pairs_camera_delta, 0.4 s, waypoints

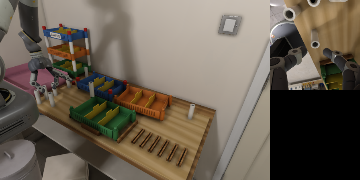R -491 -15 968, 11 91 41, 78 -33 52, 38, tips 0 -32 176, 30 121 160, 0 29 178, -30 125 157. Camera 1422, 3 -87 -50

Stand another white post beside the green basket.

position x=-2 y=+18 z=+11 rotation rx=+0.2 ry=-0.1 rz=+0.1 grip=+1 thumb thumb_x=+0 thumb_y=+0 thumb_z=+0 index index_x=+0 index_y=+4 index_z=-3 middle middle_x=+0 middle_y=+0 middle_z=+0 ring ring_x=+0 ring_y=+0 ring_z=+0
